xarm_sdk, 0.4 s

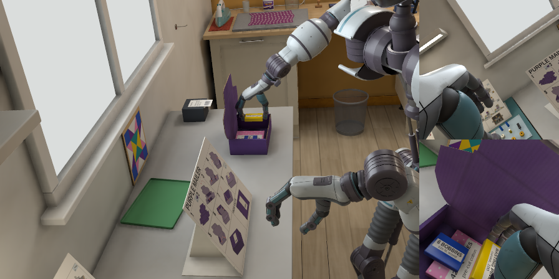R 223 -703 936, 2 0 -100, 86 -51 2, 75, tips 21 9 153, 30 104 154, 6 104 154. L 598 296 1188, 34 -24 -91, -74 53 -42, 50, tips 21 -23 153, 30 -93 154, 6 -93 154. Base. Camera 1045 1122 1941, -28 -83 -48, -92 37 -11
right.set_servo_cartesian([223.4, -702.8, 935.8, 179.0, -0.7, 59.4])
right.set_gripper_position(535)
right.move_thumb(21.4, 9.1, 153.2)
right.move_index(29.8, 104.4, 154.3)
right.move_middle(5.6, 104.3, 154.3)
left.set_servo_cartesian([598.5, 296.2, 1187.6, -155.0, 0.1, -125.5])
left.set_gripper_position(356)
left.move_thumb(21.2, -23.2, 152.9)
left.move_index(29.7, -93.5, 154.4)
left.move_middle(5.8, -93.4, 154.2)
base.move(0.0, 0.0, 0.0)

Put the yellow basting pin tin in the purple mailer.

right.set_servo_cartesian([237.0, -715.7, 877.2, 178.8, -0.1, 58.7])
right.set_gripper_position(429)
right.move_thumb(21.6, 24.7, 152.4)
right.move_index(29.8, 96.0, 153.9)
right.move_middle(5.7, 98.1, 153.4)
left.set_servo_cartesian([598.6, 296.3, 1187.3, -155.1, 0.1, -125.5])
left.set_gripper_position(359)
left.move_thumb(20.8, -23.4, 153.7)
left.move_index(29.8, -93.3, 154.4)
